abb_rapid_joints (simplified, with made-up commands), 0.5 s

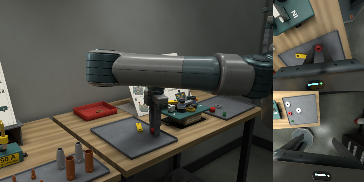R joints 124 63 -88 118 -60 110 -119, 433 -349 321, 0 0 -100, 0 -100 0, 128. L joints 100 68 -111 132 -95 79 150, 436 343 20, 0 0 -100, -100 7 0, 30. Torso joints 630. Base. Camera -433 881 499, 85 -44 -29, -46 -89 1
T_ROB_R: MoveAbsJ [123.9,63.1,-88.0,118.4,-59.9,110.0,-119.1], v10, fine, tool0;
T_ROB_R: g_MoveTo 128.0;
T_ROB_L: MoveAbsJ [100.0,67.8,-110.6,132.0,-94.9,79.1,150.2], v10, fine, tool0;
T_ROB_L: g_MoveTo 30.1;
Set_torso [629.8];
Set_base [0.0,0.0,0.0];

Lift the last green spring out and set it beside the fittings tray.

T_ROB_L: MoveAbsJ [101.6,67.8,-109.4,132.2,-92.6,80.8,147.6], v20, fine, tool0;
T_ROB_L: g_MoveTo 42.1;
